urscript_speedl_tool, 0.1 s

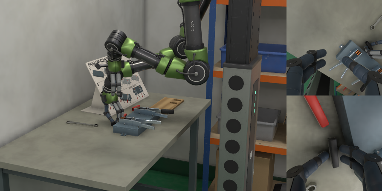R -135 727 2073, 25 95 -18, 76 -31 -58, 21, tips 0 -20 145, 12 19 146, -12 19 146. L -121 525 1879, 0 100 0, -17 0 98, 32, tips 0 25 145, 12 -24 147, -12 -24 147. Base. Camera 1549, 0 28 96, 100 0 0

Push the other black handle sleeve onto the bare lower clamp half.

speedl(in_tool([0.000, 0.000, 0.000, 0.00, 0.00, 0.00]), a=5) # right
rq_move(222) # right
set_thumb([0.000, 0.049, -0.001]) # right
set_index([0.000, -0.040, -0.003]) # right
set_middle([0.000, -0.044, -0.006]) # right
speedl(in_tool([0.000, 0.000, 0.000, 0.00, 0.00, 0.00]), a=5) # left
rq_move(190) # left
set_thumb([0.000, 0.000, 0.000]) # left
set_index([0.000, 0.000, 0.000]) # left
set_middle([0.000, 0.000, 0.000]) # left
set_base([0.000, 0.000, 0.00])
